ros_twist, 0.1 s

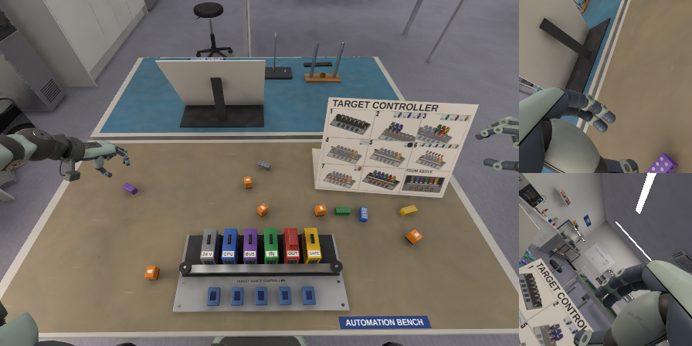R 421 -421 1181, 61 22 -76, 72 26 65, 37, tips 13 14 105, 20 64 106, 5 64 105, -8 34 55. L 557 419 956, 2 -1 -100, -82 57 -2, 42, tips 13 -12 105, 20 -67 105, 5 -67 105, -8 -34 56. Base. Head 0 53. Camera 128 0 1493, 61 0 -80, 0 -100 0

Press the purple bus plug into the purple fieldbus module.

right_twist: {linear: {x: 0.000, y: 0.000, z: 0.000}, angular: {x: 0.00, y: 0.00, z: 0.00}}
right_gripper: {position: 0.037}
right_thumb: {thumb_x: 0.000, thumb_y: 0.000, thumb_z: 0.000}
right_index: {index_x: 0.000, index_y: 0.000, index_z: 0.000}
right_middle: {middle_x: 0.000, middle_y: 0.000, middle_z: 0.000}
right_ring: {ring_x: 0.000, ring_y: 0.000, ring_z: 0.000}
left_twist: {linear: {x: 0.028, y: 0.064, z: -0.169}, angular: {x: 0.04, y: 0.01, z: 0.17}}
left_gripper: {position: 0.042}
left_thumb: {thumb_x: 0.000, thumb_y: 0.000, thumb_z: 0.000}
left_index: {index_x: 0.000, index_y: 0.000, index_z: 0.000}
left_middle: {middle_x: 0.000, middle_y: 0.000, middle_z: 0.000}
left_ring: {ring_x: 0.000, ring_y: 0.000, ring_z: 0.000}
cmd_vel: {linear: {x: 0.000, y: 0.000}, angular: {z: 0.00}}
head: {pan: 0.00, tilt: 0.00}
